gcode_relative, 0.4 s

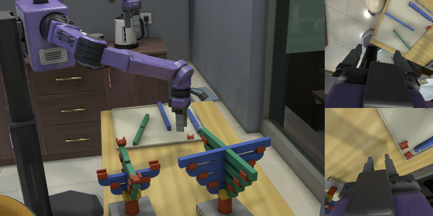R 420 -540 114, -1 0 -100, 66 75 0, 35. L 421 -54 402, 0 0 -100, 0 -100 0, 94. Base. Camera -189 -1789 772, 36 85 -39, 91 -41 -4

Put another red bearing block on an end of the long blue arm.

T1 G91 G1 X48.5 Y46.6 Z-36.1 A0.1 B0.1 C9.0 S34.5
